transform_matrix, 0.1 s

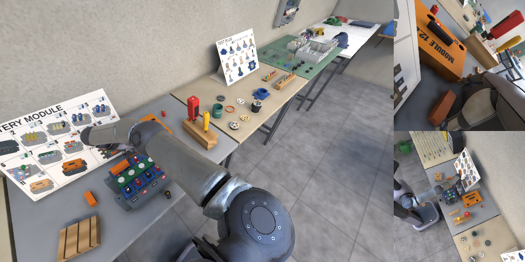R 580 -170 45, 0 0 -100, -39 -92 0, 76, tips 12 -5 105, 20 83 105, 6 83 105, -8 34 55. Base. Head -48 49. Camera 104 -60 642, 44 -49 -75, -75 -66 0
matrix: 0.923 -0.386 -0.004 0.580 -0.386 -0.923 -0.001 -0.170 -0.003 0.002 -1.000 0.045; gripper: 0.076; thumb: 0.012 -0.005 0.105; index: 0.020 0.083 0.105; middle: 0.006 0.083 0.105; ring: -0.008 0.034 0.055
base: 0.000 0.000 0.000
head: -0.844 0.847

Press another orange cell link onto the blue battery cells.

matrix: 0.926 -0.378 0.002 0.580 -0.378 -0.926 0.006 -0.169 -0.001 -0.006 -1.000 0.028; thumb: 0.012 -0.004 0.105
head: -0.842 0.845
